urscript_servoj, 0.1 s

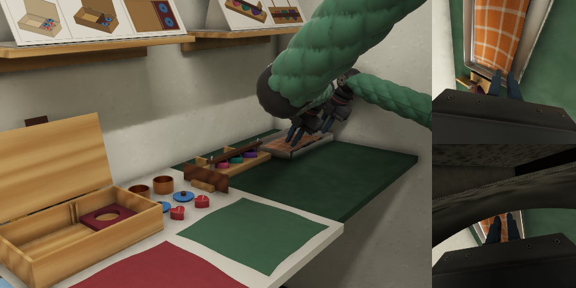R joints 22 15 3 77 21 -74 71, 899 -431 55, 44 10 -89, -87 -19 -45, 14. L joints 50 -3 -75 61 21 -77 -12, 857 -223 56, 45 10 -89, -87 -19 -46, 14. Torso joints 916. Camera -91 787 475, 77 -56 -30, -60 -80 -2
servoj([0.3890, 0.2645, 0.0486, 1.3438, 0.3751, -1.2936, 1.2429]) # right
rq_move(223) # right
servoj([0.8804, -0.0497, -1.3166, 1.0683, 0.3618, -1.3354, -0.2035]) # left
rq_move(223) # left
set_torso([0.916])

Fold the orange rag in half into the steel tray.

servoj([0.3405, 0.2789, 0.0642, 1.4643, 0.3867, -1.3654, 1.2666]) # right
servoj([0.8733, -0.0170, -1.3139, 1.1962, 0.3568, -1.4262, -0.1735]) # left
